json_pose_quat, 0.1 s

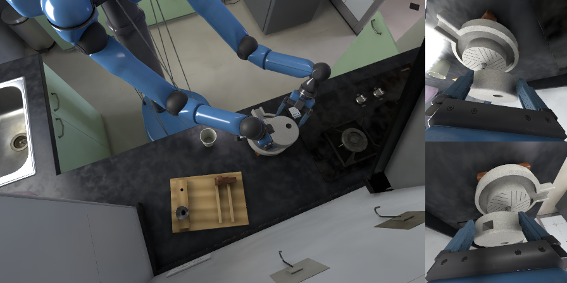R 717 74 168, 21 46 -86, -91 41 0, 94. L 729 200 167, 13 -56 -82, 97 24 -1, 94. Base. Camera 781 -318 1036, -23 23 -95, 70 71 0
{"right": {"position": [0.717, 0.074, 0.168], "rotation": [0.222, -0.524, 0.810, 0.143], "gripper": 0.094}, "left": {"position": [0.729, 0.200, 0.167], "rotation": [0.236, 0.587, 0.750, -0.192], "gripper": 0.094}, "base": [0.000, 0.000, 0.000]}

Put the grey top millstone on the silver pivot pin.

{"right": {"position": [0.697, 0.091, 0.169], "rotation": [0.247, -0.493, 0.822, 0.144], "gripper": 0.088}, "left": {"position": [0.716, 0.190, 0.165], "rotation": [0.235, 0.628, 0.709, -0.216], "gripper": 0.088}}
